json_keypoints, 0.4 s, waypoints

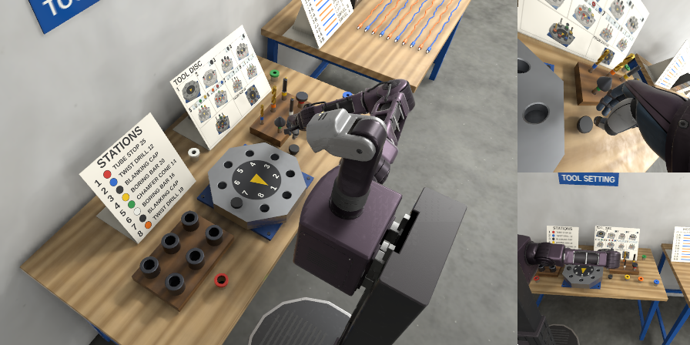R 398 -462 892, 0 0 -100, 77 -64 0, 9, tips 13 30 103, 20 52 105, 5 52 105, -8 33 53, -18 33 48. Base. Camera -47 472 1997, 33 -52 -79, -84 -54 1
{"arm": {"points": [398.0, -461.0, 1012.3, 386.5, -452.2, 892.3, 409.0, -471.0, 892.4], "thumb": [13.1, 29.8, 103.1], "index": [19.5, 52.1, 104.8], "middle": [5.0, 51.5, 104.7], "ring": [-7.9, 33.1, 53.2], "little": [-17.8, 32.7, 47.8]}, "base": [0.0, 0.0, 0.000]}

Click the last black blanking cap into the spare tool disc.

{"arm": {"points": [398.6, -461.9, 1011.4, 370.7, -439.1, 891.4, 425.8, -485.1, 891.4], "thumb": [13.0, 5.1, 104.4], "index": [19.7, 73.5, 105.0], "middle": [5.2, 73.0, 105.1], "ring": [-7.9, 33.5, 55.0], "little": [-17.8, 32.7, 50.1]}, "base": [0.0, -0.2, 0.000]}
